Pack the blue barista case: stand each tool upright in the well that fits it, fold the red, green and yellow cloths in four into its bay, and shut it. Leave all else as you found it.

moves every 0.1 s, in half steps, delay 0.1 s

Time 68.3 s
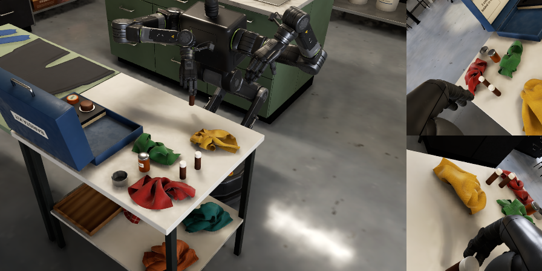C537 R492730634500600500509500400017t515530625i524563626m506561625r490541558l478541553e414686684 L554675572500600500587500549096t515512623i521394624m504394625r487393622l472396602e611682621

R444444505500512500500
R429458507500516500500
R414476508500520500500e461486549
R404486509500524500500
R400492513500524500500
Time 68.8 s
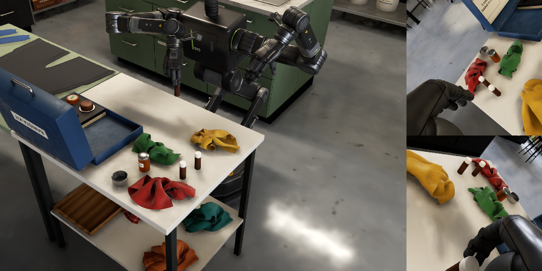C537 R474720635500600500495500400017t515530624i524563626m506561625r490541558l478541553e405681694 L554675572500600500587500549096t515512623i521394624m504394625r487393622l472396602e611682621

R400494513500524500500
R399494512499526502500
R399492512501526502500
R399492512502524501500e470502560
R399492510500524500500e474500559
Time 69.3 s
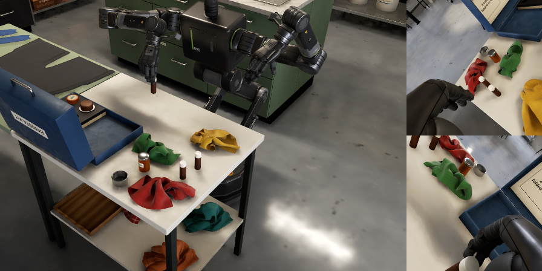C537 R448719637500600500473500404017t515530624i524563626m506561625r490541558l478541553e394682710 L554675572500600500587500549096t515512623i521394624m504394625r487393622l472396602e611682621

R399492512499524502500
R399492512499524502500
R399494512500524500500
R399492512500526500500
R403492511500524500500
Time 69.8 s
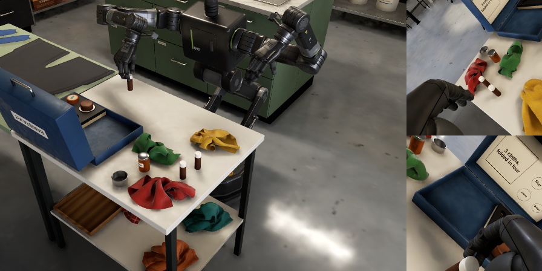C537 R422717640500600500453500412017t515530624i524563626m506561625r490541558l478541553e388684724 L554675572500600500587500549096t515512623i521394624m504394625r487393622l472396602e611682621

R420494510499520502500
R441496508499514502500t502508498i499494498m500498500r499501500e496498522
R469496506499508502500
hold
hold
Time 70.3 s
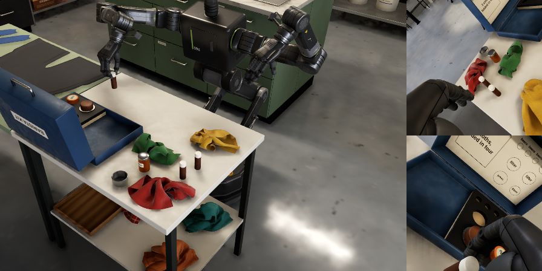C537 R406716641500600500442500419017t515530625i524563626m506561625r490542558l478541553e387684732 L554675572500600500587500549096t515512623i521394624m504394625r487393622l472396602e611682621

hold
hold
Rt501509498r500501499l500500499
R499496502 L499502502
Rm500497499e499504498 L499508502e492516491
R499496504i499493498r500500499e497510497 L498514501501500498500e487530486
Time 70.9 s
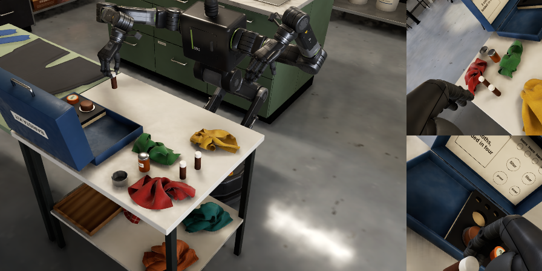C537 R407716641499600500442500419017t515530625i524563626m506561625r490543557l478541552e387684731 L554675572500600500587500549096t515512623i521394624m504394625r487393622l472396602e612682621

R499498504t501510498l500501499e495518494 L498522501e485538481
R499492502498500499500e496518493 L498524501e488540484
Re495520490 L499530502e490546485
R501496504t501510497e493524488 L499534502e487552482
Re492528485 L499538502502500501500e485556481
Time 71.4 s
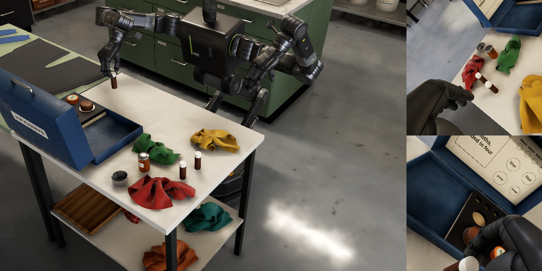C537 R407716641500600500442500419016t515530625i525563626m506560625r490543556l478542551e386688730 L554683571501600500587499549096t515512623i521394624m504394625r487393622l472396602e609692618

Re491530481 L497540503e483560479
R501494502e492534479 L499540504e480564475
Rt501511497e492534477 L499540504e479564473
R501494504e492532477 L499542504e480564475
Re492532477 L501540504e482560476
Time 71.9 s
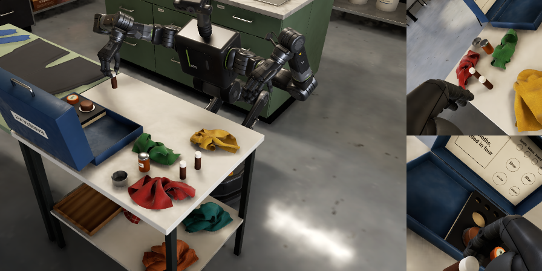C537 R407716641500600500442500419016t515530624i525563626m506560625r490543556l478542551e383696725 L554694571500600501587499549096t515512623i521394624m504394625r487393622l472396602e605707612

R499498504e494532477 L501536504e485554481
Re495530476 L501534504e491544487
Re495526476 L501532504e498538493
Re496524478 L503526505e501532496
R499502502e497520482 L501522504e501526496
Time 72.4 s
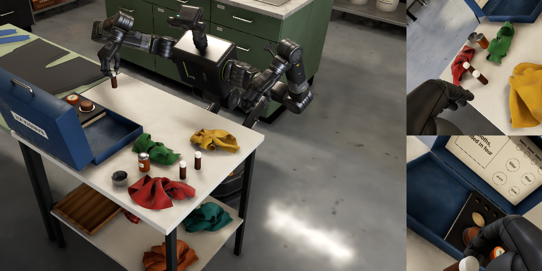C537 R407716641500600500442499419016t515530624i525563626m506560625r490543556l478542551e382704720 L554704571500600501587499549096t515512623i521394624m504394625r487393622l472396602e602721608

Re498516485 L501516504e502518499
Re497512489 L501510504498500499500e502514501
R499500502e498510491 L501504504e499510498
Re499506496 L501498504e500502500
Re499502498 Le499502498
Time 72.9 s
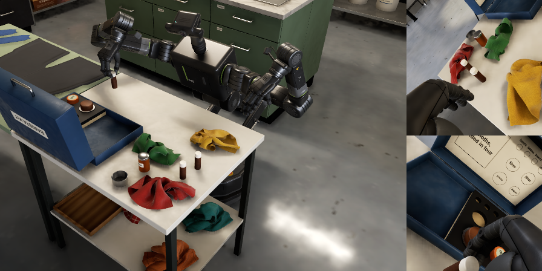C537 R407716641500600500442500419016t515530624i525563626m506560625r490543556l478542551e381708717 L554707572500600500587500549096t515512623i521394624m504394625r487393622l472396602e603725608

hold
hold
hold
hold
R498500506t502510498m500496498 L499498504
R496500507 B500501502
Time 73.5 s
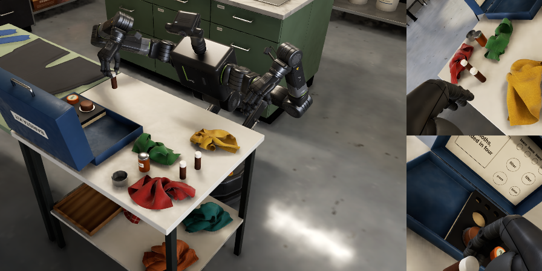C537 R407716641500600500442500419016t515530624i525563626m506560625r490543556l478542551e381708717 L554707572500600500587500549096t515512623i521394624m504394625r487393622l472396602e603725608

R493498510 B501502503
R492498512500502500500 B501502504
R491498516 B501503505
R488500521500504500500 B501504507
R485498525 B502504508
